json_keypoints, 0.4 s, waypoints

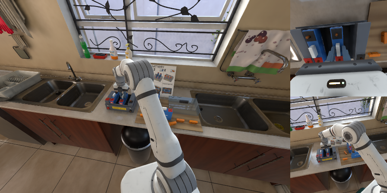R 675 141 115, 0 0 -100, -41 -91 0, 22. Base. Camera 5 129 673, 73 -19 -66, -26 -97 0
{"arm": {"points": [675.2, 140.5, 234.9, 683.9, 159.6, 114.9, 666.7, 121.6, 114.9]}, "base": [0.0, 0.0, 0.000]}

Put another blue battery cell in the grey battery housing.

{"arm": {"points": [674.7, 139.9, 255.4, 683.4, 158.8, 135.4, 666.2, 120.8, 135.4]}, "base": [0.2, 0.0, 0.000]}
